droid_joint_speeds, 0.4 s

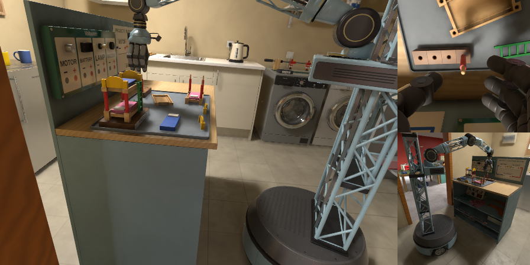R joints -3 66 23 48 -22 70 -88, 951 179 988, -1 0 -100, -32 95 0, 59, tips 0 -42 176, 30 40 178, 0 40 178, -30 40 178. Torso joints 577. Base. Camera 184 1088 1139, 38 -83 -40, -89 -44 8

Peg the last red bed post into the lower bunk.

[-0.01, 0.03, -0.01, -0.02, -0.01, -0.01, -0.03, 0.61, 0.000, 0.000, 0.000, 0.000, 0.000, 0.000, 0.000, 0.000, 0.000, 0.000, 0.000, 0.000, -0.001, 0.000, 0.000, 0.000]
